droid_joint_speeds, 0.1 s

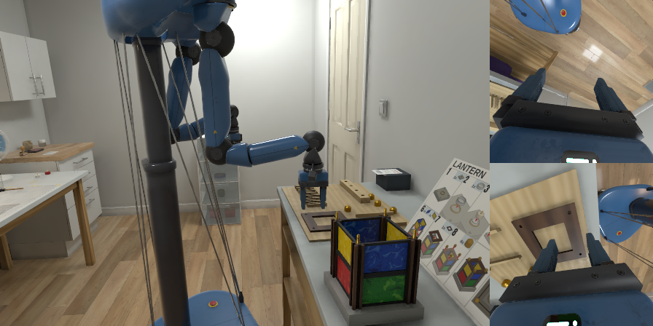R joints 29 -8 109 0 -101 -95, 347 -359 85, 0 1 -100, -92 40 0, 56. L joints 8 -25 134 0 -109 -9, 271 244 148, 0 0 -100, 0 100 0, 94. Torso joints 833. Base. Camera -248 -1283 512, 34 91 -24, 93 -36 -5

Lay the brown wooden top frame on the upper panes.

[-0.22, -0.10, -0.11, -0.03, 0.22, -0.01, 0.41, 0.01, 0.00, 0.00, 0.00, 0.00, -0.01, 0.00, 0.000, 0.000, 0.000, 0.00]
